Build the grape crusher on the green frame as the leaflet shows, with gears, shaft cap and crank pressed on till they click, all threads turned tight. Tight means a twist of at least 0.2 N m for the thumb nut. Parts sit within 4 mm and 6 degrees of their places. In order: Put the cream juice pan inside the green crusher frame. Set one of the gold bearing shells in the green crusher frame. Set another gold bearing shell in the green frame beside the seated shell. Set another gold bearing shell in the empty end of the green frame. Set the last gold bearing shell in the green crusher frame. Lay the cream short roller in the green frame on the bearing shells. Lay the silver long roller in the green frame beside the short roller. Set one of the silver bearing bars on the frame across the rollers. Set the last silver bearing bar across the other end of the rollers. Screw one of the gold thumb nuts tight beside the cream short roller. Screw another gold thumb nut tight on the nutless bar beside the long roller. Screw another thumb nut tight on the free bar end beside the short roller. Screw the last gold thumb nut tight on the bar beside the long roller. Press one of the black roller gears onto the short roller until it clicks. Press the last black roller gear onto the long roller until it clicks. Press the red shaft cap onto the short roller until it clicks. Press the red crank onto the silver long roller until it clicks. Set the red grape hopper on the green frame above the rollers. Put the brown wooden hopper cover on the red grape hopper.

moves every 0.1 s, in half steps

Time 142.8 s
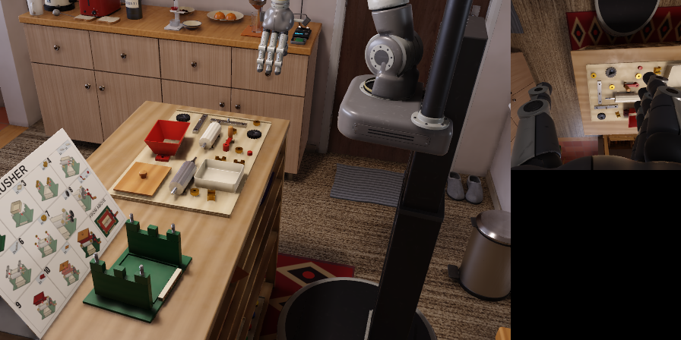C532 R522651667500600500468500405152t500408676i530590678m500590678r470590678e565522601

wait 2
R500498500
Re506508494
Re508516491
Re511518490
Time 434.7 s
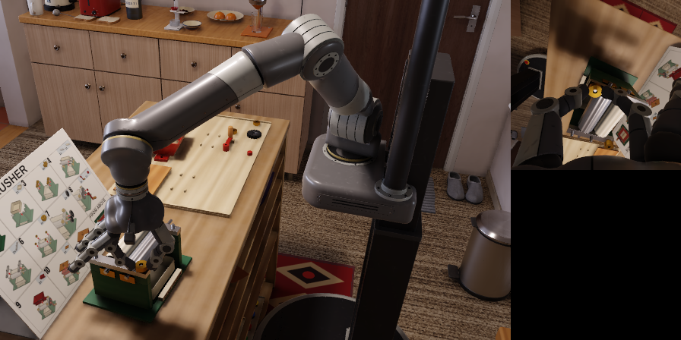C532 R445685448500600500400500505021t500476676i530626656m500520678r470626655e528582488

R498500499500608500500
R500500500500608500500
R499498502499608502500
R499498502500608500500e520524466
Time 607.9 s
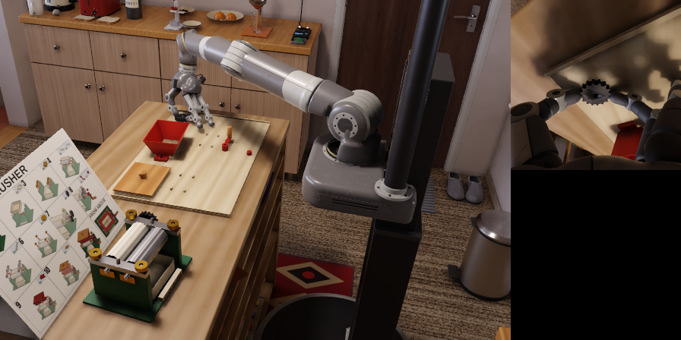C532 R437717680488598483576498435046t500464658i530624657m500533660r470625657e493633608

R499506497m500495500
R498506499t500500504i500499501m500495498r500499501
Rt500507502i500494505m500487494r500494505
Rt500513500i500493506m500479490r500493506
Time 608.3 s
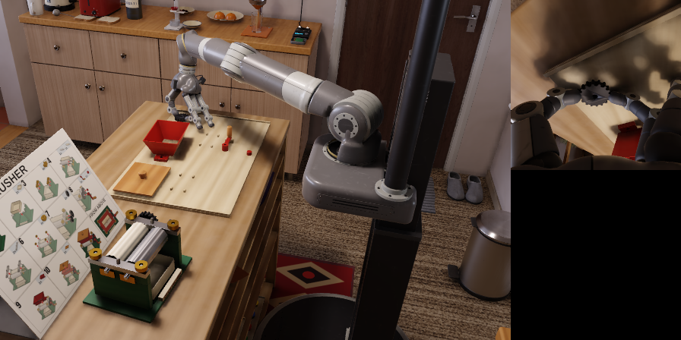C532 R437718680488598483576498435043t500464659i530623659m500531659r470623658e493634607

R499504497t500514498i500492506m500478490r500492506
R499500497t500515495i500492506m500477491r500492506
R499494497t500515493i500492506r500492506
R501488498t500515492i500492506m500478491r500492505
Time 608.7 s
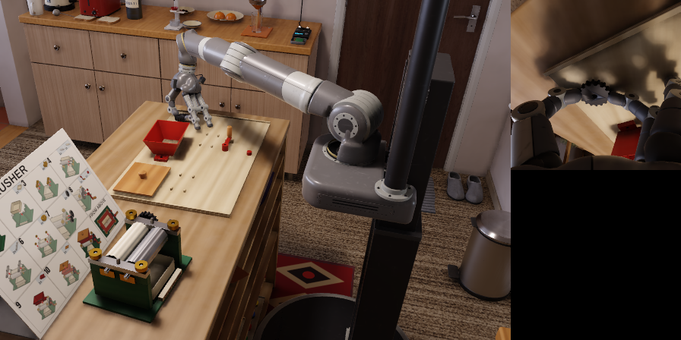C532 R437717680489598483576497435041t500465660i530617663m500529659r470614665e493634607

R500482500i500492505r500492505
R498482499i500492505r500492505
R498488499i500492505r500492505
Ri500492505r500492505
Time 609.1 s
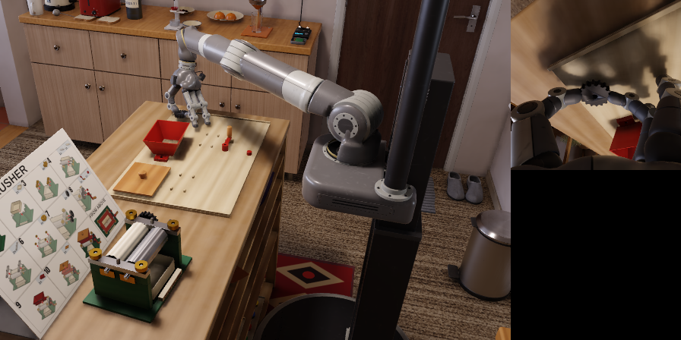C532 R437714680488598482576498435041t500465659i530606670m500529659r470603672e493632607

Ri500492505r500493503
Ri500493504
R500494500
R502472501497502501500r500498501
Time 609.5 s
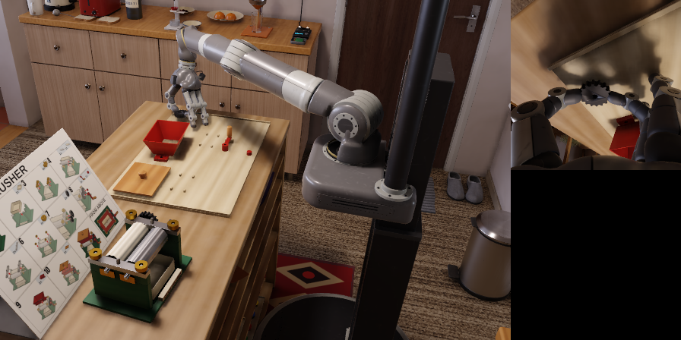C532 R437714680488598482576497435041t500465659i530599675m500529659r470596675e493632607

R503444499495504501500
R509418493492510502500
R515402483487514502500
R522400471484514504500
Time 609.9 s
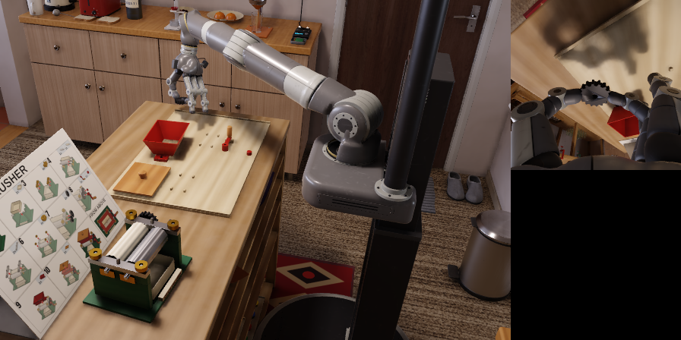C532 R438697678485596477571494430041t500465659i530597676m500529659r470595676e495623607

R530406462484516504500
R534418446482518503500
R538428432480518502500
R544444422478518501500e500428444
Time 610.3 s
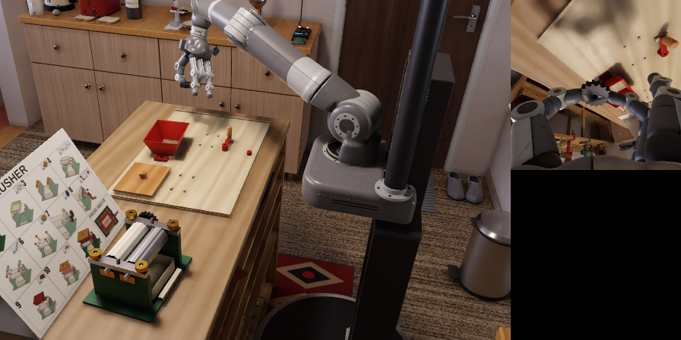C532 R446678667478592468562487422041t500465659i530597676m500529659r470595676e496605597

R545456415477518500500e502434441
R542468409475518499500
R541478403473518498500
R538488400473518498500
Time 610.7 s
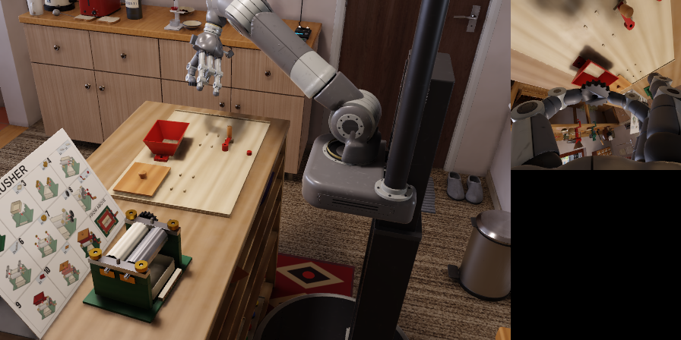C532 R456670647472585456550474417041t500465659i530597676m500529659r470595676e498591584

R534494399473518498500
R531500397472518497500
R529506396470516496500
R524510396470516496500
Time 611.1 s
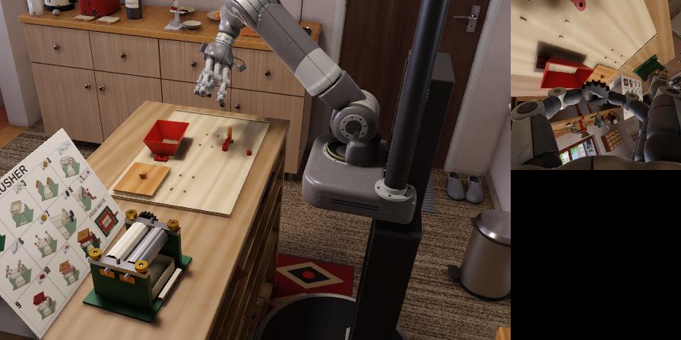C532 R462669627466577446538459417041t500465659i530597676m500529659r470595676e501581572

R520512396470516496500
R516516394468516495500
R514518394468516495500
R509522394469514493500
